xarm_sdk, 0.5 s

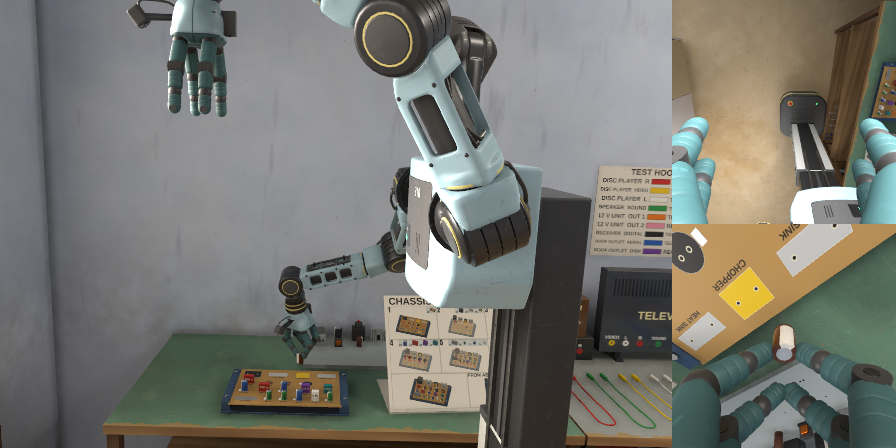R 314 -546 84, -17 -21 -96, 79 -62 0, 14, tips 18 -14 131, 19 15 131, -19 6 130, -19 -6 131. L 460 181 730, 0 0 -100, 0 -100 0, 112, tips 19 66 131, 19 -66 131, -19 -66 131, -19 66 131. Base. Camera 308 956 702, -5 -98 -17, -100 4 3
right.set_servo_cartesian([314.5, -545.8, 83.6, -179.8, 15.9, 51.9])
right.set_gripper_position(104)
right.move_thumb(18.4, -14.5, 131.0)
right.move_index(18.6, 15.4, 130.6)
right.move_middle(-18.6, 6.2, 130.4)
right.move_ring(-18.6, -5.6, 130.5)
left.set_servo_cartesian([460.3, 180.5, 729.7, -179.9, 0.1, 0.1])
left.set_gripper_position(850)
left.move_thumb(18.6, 66.1, 131.0)
left.move_index(18.6, -66.1, 131.0)
left.move_middle(-18.6, -66.1, 131.0)
left.move_ring(-18.6, 66.1, 131.0)
base.move(0.0, 0.0, 0.0)

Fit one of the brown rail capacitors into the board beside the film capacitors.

right.set_servo_cartesian([356.3, -489.3, 89.4, -179.8, 15.0, 27.4])
right.set_gripper_position(0)
right.move_thumb(18.4, -8.3, 129.2)
right.move_index(20.6, 3.9, 126.2)
right.move_middle(-18.6, -3.7, 126.1)
right.move_ring(-18.6, 3.3, 126.1)
left.set_servo_cartesian([460.3, 180.3, 729.7, -179.9, 0.1, 0.1])
base.move(-0.1, 0.0, 0.0)
